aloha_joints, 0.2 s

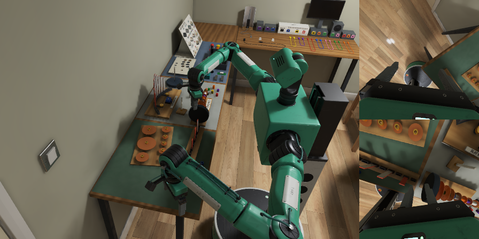R joints 107 62 -102 124 -82 89 36, 468 -283 173, 1 -1 -100, 42 -91 1, 30. L joints 120 74 -101 105 103 -105 66, 498 456 284, 0 0 -100, 55 -84 0, 110. Torso joints 574. Base. Camera 424 1045 1116, 8 -78 -62, -99 -10 1
[2.098, 1.292, -1.768, 1.840, 1.794, -1.829, 1.144, 1.00, 1.873, 1.087, -1.781, 2.164, -1.435, 1.545, 0.632, 0.28, 0.574, 0.000, 0.000, 0.000]

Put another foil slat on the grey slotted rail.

[2.099, 1.292, -1.768, 1.839, 1.795, -1.831, 1.144, 1.00, 1.848, 0.974, -1.752, 2.230, -1.423, 1.517, 0.394, 0.28, 0.573, 0.000, 0.000, 0.000]
